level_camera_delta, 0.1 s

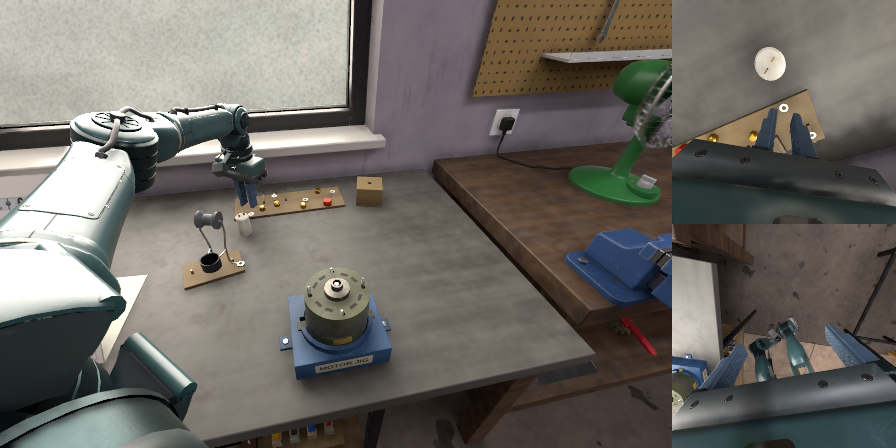R 395 240 37, 0 100 0, 57 0 -82, 110. L -225 424 644, 0 100 0, -91 0 41, 20. Base. Camera 473, 0 61 79, 100 0 0

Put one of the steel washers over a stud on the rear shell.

R500500500 L500508500 B500500500
